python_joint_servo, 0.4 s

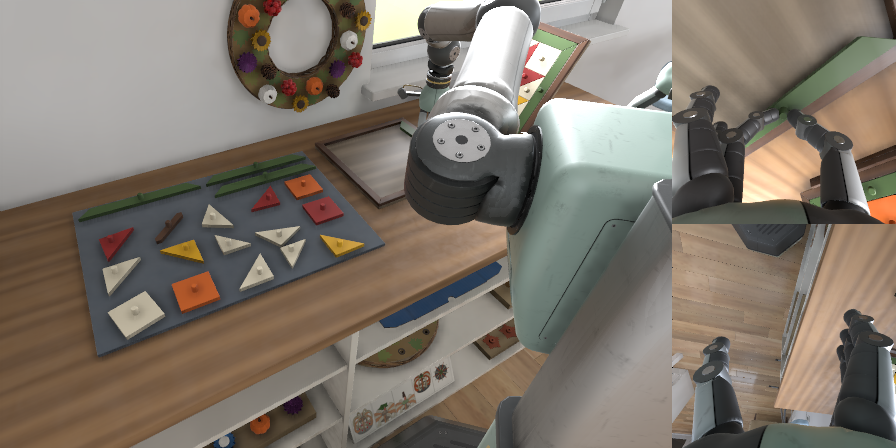R joints 144 31 -115 120 -73 42 113, 424 -139 247, -1 -1 -100, 47 88 -1, 126, tips 0 -75 145, 23 74 147, 0 74 147, -23 74 147. L joints 108 -13 134 60 64 34 42, 680 263 41, 0 -2 -100, 100 0 0, 8, tips 0 13 145, 23 -78 145, 0 -13 147, -23 -78 145. Torso joints 674. Base. Camera -397 280 646, 73 16 -67, 24 -97 3
right.servo_j([2.512, 0.542, -2.011, 2.087, -1.266, 0.732, 1.968])
right.gripper.move(0.126)
right.move_thumb(0.000, -0.075, 0.145)
right.move_index(0.023, 0.074, 0.147)
right.move_middle(0.000, 0.074, 0.147)
right.move_ring(-0.023, 0.074, 0.147)
left.servo_j([1.891, -0.232, 2.338, 1.044, 1.114, 0.590, 0.741])
left.gripper.move(0.008)
left.move_thumb(0.000, 0.013, 0.145)
left.move_index(0.023, -0.078, 0.145)
left.move_middle(0.000, -0.013, 0.147)
left.move_ring(-0.023, -0.078, 0.145)
torso.move(0.674)
base.move(0.000, 0.000, 0.000)

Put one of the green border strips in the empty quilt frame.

left.servo_j([1.880, -0.229, 2.341, 1.035, 1.107, 0.587, 0.742])
left.gripper.move(0.012)
left.move_thumb(0.000, 0.016, 0.145)
left.move_index(0.023, -0.079, 0.145)
left.move_middle(0.000, -0.016, 0.147)
left.move_ring(-0.023, -0.079, 0.145)
